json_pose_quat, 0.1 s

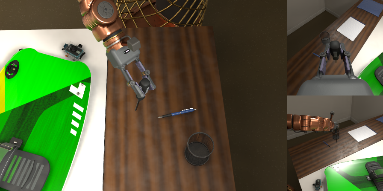R 650 536 291, 11 82 -56, 99 -8 9, 26. Camera 954 839 1082, -32 -33 -89, -69 72 -1
{"arm": {"position": [0.650, 0.536, 0.291], "rotation": [0.287, -0.634, -0.616, -0.369], "gripper": 0.026}}

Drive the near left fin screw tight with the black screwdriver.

{"arm": {"position": [0.674, 0.487, 0.287], "rotation": [0.306, -0.644, -0.603, -0.360], "gripper": 0.001}}
